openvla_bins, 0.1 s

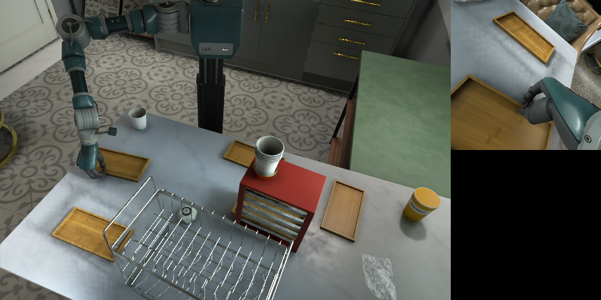R -469 83 1176, 12 52 84, -25 84 -48, 2, tips 15 38 124, 21 54 124, 9 55 124, -10 41 59, -20 38 54. Base. Camera 947, 5 -69 -73

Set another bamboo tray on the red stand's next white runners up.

128 128 128 128 128 128 0 128 128 128 128 128 128 128 128 128 128 128 128 128 128 128 128 128 128
